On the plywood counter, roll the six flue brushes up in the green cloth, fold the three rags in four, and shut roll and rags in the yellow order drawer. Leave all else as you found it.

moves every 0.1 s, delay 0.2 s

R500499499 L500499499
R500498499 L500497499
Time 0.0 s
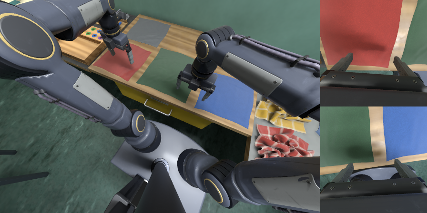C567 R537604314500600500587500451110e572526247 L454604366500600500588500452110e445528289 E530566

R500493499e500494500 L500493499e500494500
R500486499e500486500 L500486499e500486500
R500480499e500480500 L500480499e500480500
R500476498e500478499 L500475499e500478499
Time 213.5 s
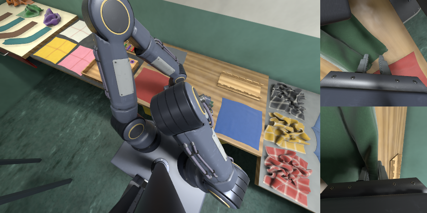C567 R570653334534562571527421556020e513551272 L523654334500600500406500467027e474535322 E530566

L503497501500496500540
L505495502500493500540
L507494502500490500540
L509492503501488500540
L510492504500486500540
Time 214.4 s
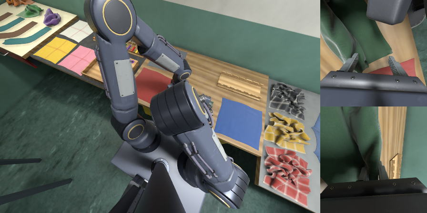C567 R570653334534562571527421555020e513551272 L528650338500600500419500441096e477535321 E530566

L516499509500484500500
L517501510500484500500
R500500498499499499507 L518501510501484500500
L517501509501485499500
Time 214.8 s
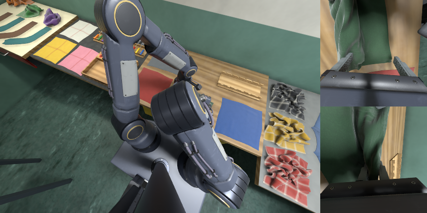C567 R571653334534561571528421555023e513551273 L535649342500600500436500423109e483537323 E530566

R499500498499498499507 L514501507501488499500
L511501507500490499500
R499501498499498499507 L508500505500494500500
L505499504501496500500
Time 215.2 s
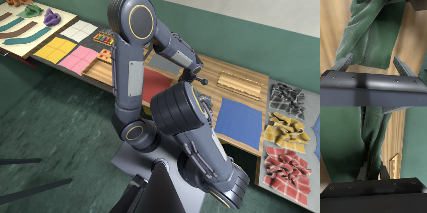C567 R571653334534561571528421555026e512551273 L541650345499600500452500412109e488538324 E530566

hold
L501500500
hold
hold
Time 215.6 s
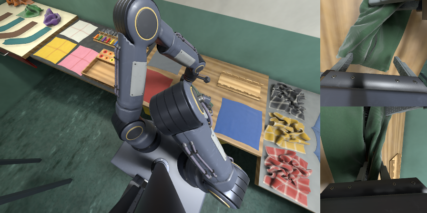C567 R570653334534561571527421555026e512552273 L542650346499600500457500410110e489539324 E530566

hold
R500500498
hold
hold
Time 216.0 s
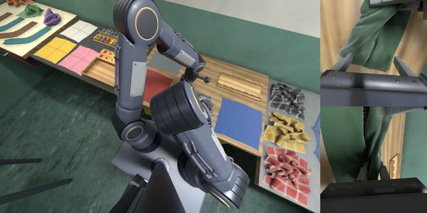C567 R570653334534561571527421555025e512552273 L542650346499600501457500410110e489539324 E530566

hold
R500500499499500500507
hold
R500499499
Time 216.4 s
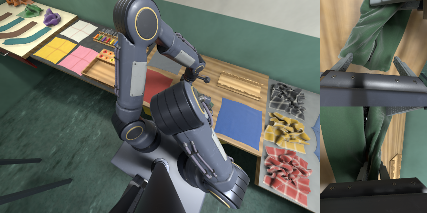C567 R570653334534561571527421555025e512551273 L542650346499600501457500410110e489539324 E530566

R500499499500500500507
hold
R500499499500500500507
R500499499
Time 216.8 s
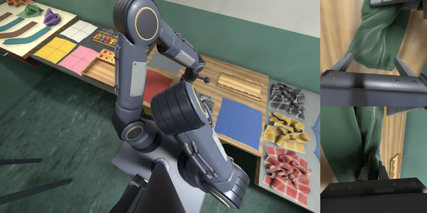C567 R570653334534562571527422556021e513551273 L542650346499600500457500410110e489539324 E530566

R500500499500499500507
hold
hold
R500499499500500499500
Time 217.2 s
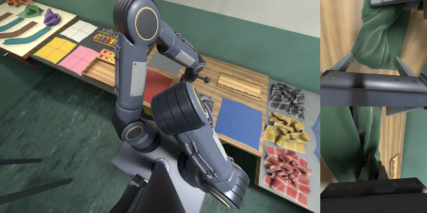C567 R570653334533562571527422556020e513551273 L542650346499600500457500410110e489539324 E530566

hold
hold
R500500499500500500500
hold
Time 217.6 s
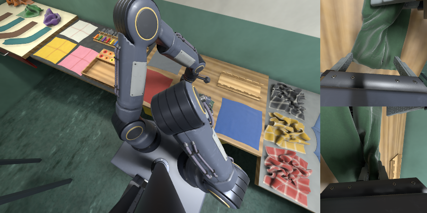C567 R570653334534562571526421556020e513551273 L542650346499600500457500410110e489539324 E530566

hold
hold
L501498500
L503497502
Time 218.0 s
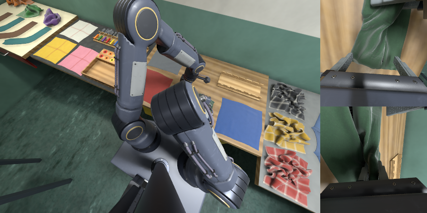C567 R570653334534562571527421556020e513551273 L542650346499600500457500410110e489539324 E530566

L506498505
L508499507
R500499499 L508500507
L507503505
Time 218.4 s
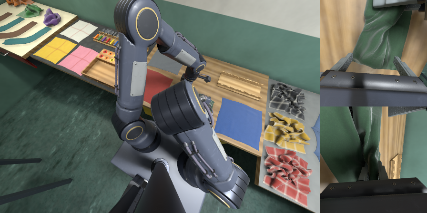C567 R570653334534562571526421556020e513551273 L544650348499600500457500410110e490540325 E530566

L504508503
L501512501
L500515500
R500500499 L500515499
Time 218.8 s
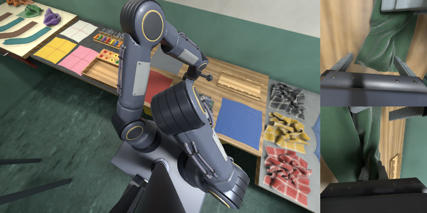C567 R570653334534562571526421556020e513551273 L546652350499600500457500410110e493542327 E530566

R500502499 L500513499
R500503498e502502504 L499510499
R500505498e502503505 L500506499
R500505499 L500504499
